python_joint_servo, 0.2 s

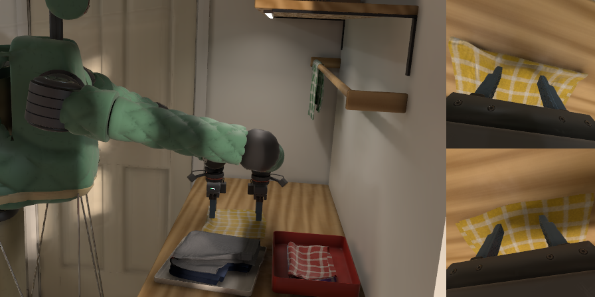R joints 80 12 -104 86 80 -73 -90, 751 145 840, 0 0 -100, -22 -97 0, 66. L joints 60 51 -86 123 63 -84 60, 586 180 841, 0 0 -100, 23 97 0, 66. Torso joints 753. Base. Camera 251 -1641 1529, 19 95 -23, 98 -18 5
right.servo_j([1.399, 0.202, -1.813, 1.505, 1.405, -1.281, -1.569])
right.gripper.move(0.066)
left.servo_j([1.051, 0.887, -1.496, 2.141, 1.102, -1.473, 1.039])
left.gripper.move(0.066)
torso.move(0.753)
base.move(0.000, 0.000, 0.000)

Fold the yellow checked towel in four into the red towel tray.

right.servo_j([1.392, 0.195, -1.830, 1.489, 1.400, -1.261, -1.572])
left.servo_j([1.038, 0.883, -1.505, 2.125, 1.083, -1.456, 1.033])
